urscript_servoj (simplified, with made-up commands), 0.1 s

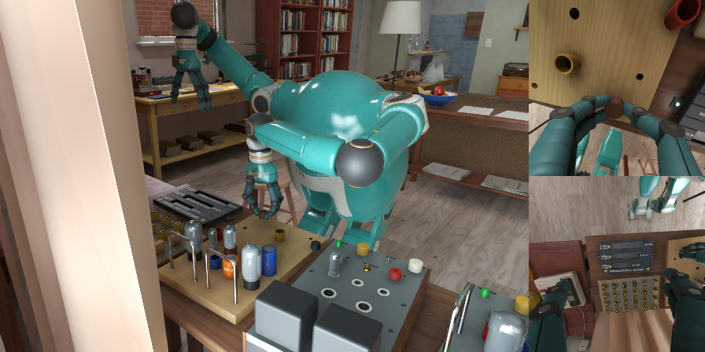R joints 19 128 37 111 133 -98 -46, 363 -299 321, 0 0 -100, 0 100 0, 126, tips 0 -75 146, 12 74 147, -12 74 147. L joints 105 35 -70 116 -94 96 28, 364 -8 60, -1 4 -100, 27 -96 -4, 16, tips 0 16 144, 12 -17 146, -12 -17 146. Torso joints 390. Base. Camera 1058 603 520, -70 -61 -36, -66 75 1
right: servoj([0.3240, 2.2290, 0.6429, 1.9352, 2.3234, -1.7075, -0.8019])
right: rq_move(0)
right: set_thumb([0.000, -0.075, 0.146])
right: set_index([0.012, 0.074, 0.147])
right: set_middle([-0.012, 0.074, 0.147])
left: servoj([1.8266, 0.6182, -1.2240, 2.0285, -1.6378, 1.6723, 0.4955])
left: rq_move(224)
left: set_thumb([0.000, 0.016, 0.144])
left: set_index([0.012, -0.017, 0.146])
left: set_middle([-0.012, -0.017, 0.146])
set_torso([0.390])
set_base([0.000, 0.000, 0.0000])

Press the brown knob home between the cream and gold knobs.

left: servoj([1.7996, 0.7556, -1.1816, 2.1367, -1.5990, 1.6843, 0.5706])
left: rq_move(253)
left: set_thumb([0.000, -0.006, 0.134])
left: set_index([0.012, 0.001, 0.139])
left: set_middle([-0.012, 0.001, 0.139])
